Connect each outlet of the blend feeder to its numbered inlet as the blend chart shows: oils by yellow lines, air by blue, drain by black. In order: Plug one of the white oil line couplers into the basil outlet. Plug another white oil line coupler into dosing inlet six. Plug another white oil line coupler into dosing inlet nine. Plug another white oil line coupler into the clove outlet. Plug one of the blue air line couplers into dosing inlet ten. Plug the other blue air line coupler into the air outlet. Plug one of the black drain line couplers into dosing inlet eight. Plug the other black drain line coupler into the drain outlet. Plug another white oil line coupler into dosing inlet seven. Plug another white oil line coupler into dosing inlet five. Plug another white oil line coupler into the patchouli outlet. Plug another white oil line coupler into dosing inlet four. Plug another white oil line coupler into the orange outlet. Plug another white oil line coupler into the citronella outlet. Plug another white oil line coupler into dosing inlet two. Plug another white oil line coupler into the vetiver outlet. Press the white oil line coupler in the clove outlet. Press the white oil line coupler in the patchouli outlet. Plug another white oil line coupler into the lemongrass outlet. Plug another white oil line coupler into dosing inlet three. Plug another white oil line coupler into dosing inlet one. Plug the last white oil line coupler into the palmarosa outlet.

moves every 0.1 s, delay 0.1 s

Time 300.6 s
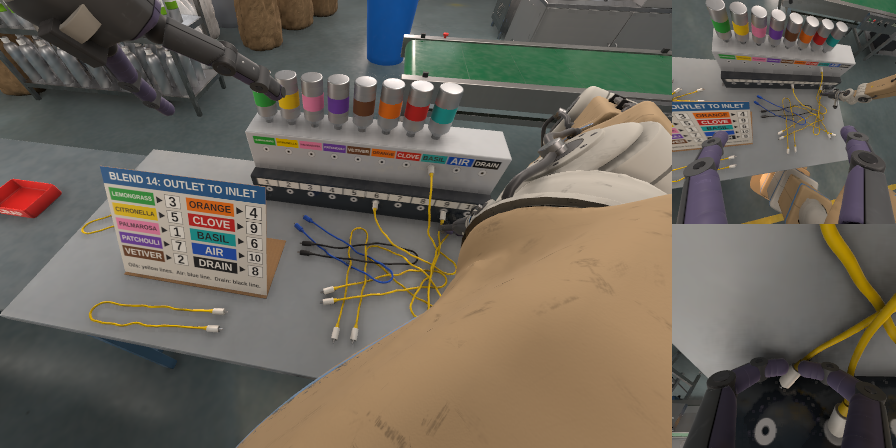C553 R593677378507589545402499518008t500497630i500522628e591559339 L465540324533581548594475478126t500575646i500426647e427488233 E455552

Rt500508492i500484494
Rt500513488i500475487
Rt500513489i500475486
Rt500512492i500478488
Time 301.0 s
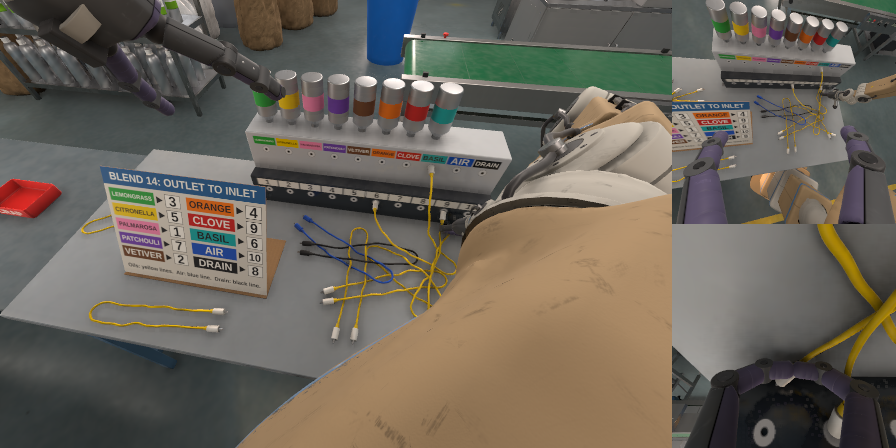C553 R593678378507589545402499518000t500503625i500515626e591559338 L465540324533582548594475478126t500575646i500426647e427488233 E455552

Rt500512492
Rt500496505i500499505
hold
Ri500498503
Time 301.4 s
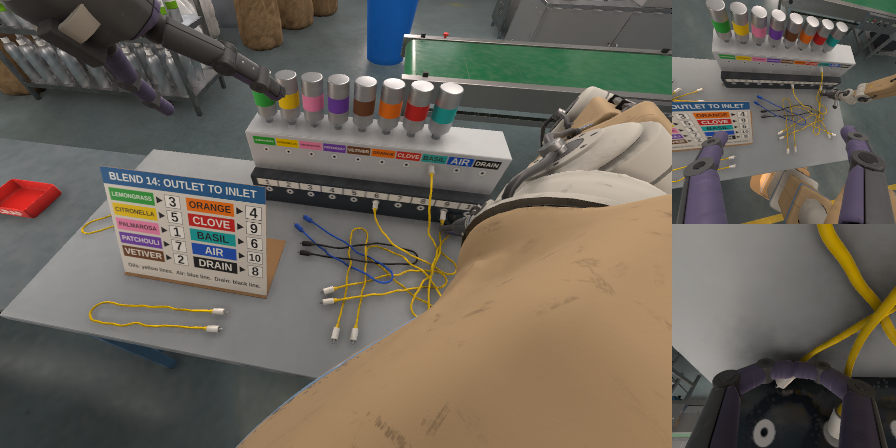C553 R593678378507589545402499518000t500503626i500514627e591559338 L465540324533581548594475478126t500575646i500426647e427488233 E455552

Ri500497502
hold
Ri500497501
Ri500496501
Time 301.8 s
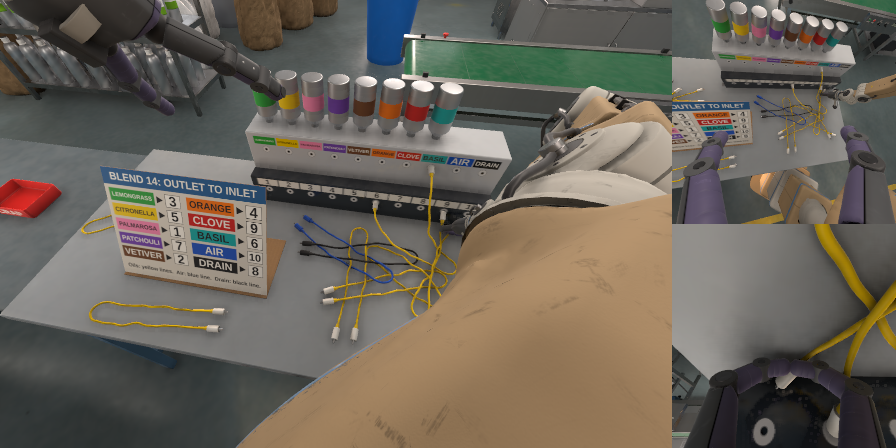C553 R593677378507589545402499518000t500499630i500513629e591559339 L465540324533581548594475478126t500575646i500426647e428488233 E455552

hold
R502501499
R504500496t500505496i500492496
R506500493t500513490i500481488
R507499489t500519484i500473478
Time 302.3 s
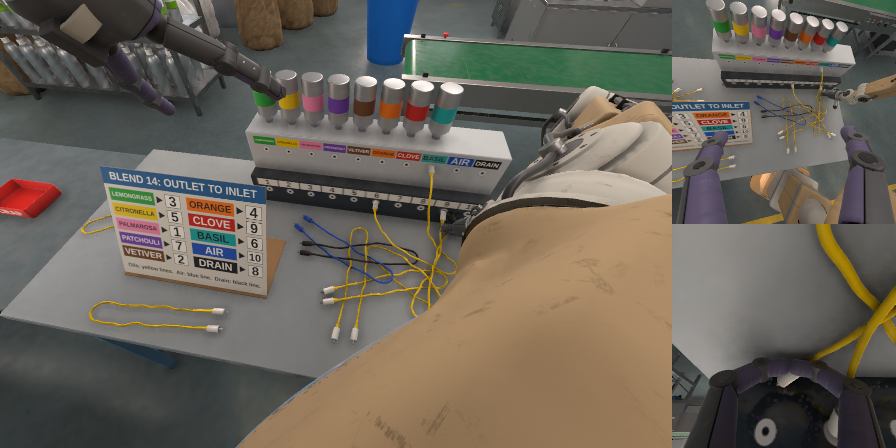C553 R593678378507589545402499518000t500499630i500512630e591559338 L465540324533582548594475478126t500575646i500426647e427488233 E455552

R508498485t500517485i500473479
R508498482t500516486i500474481
R509498482
R509498484
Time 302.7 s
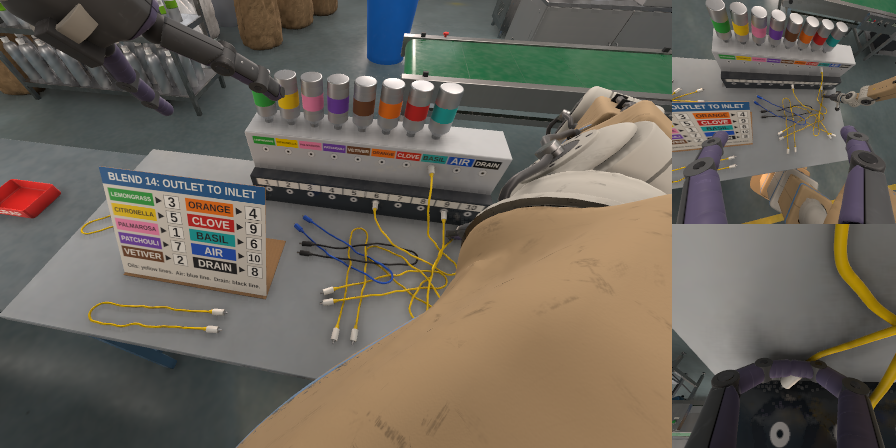C553 R596678372508589545402500519000t500501628i500511629e592558337 L465540324533581548594475478126t500575646i500426647e427488232 E455552

R509499484
R508499484
R506498487
R503498493
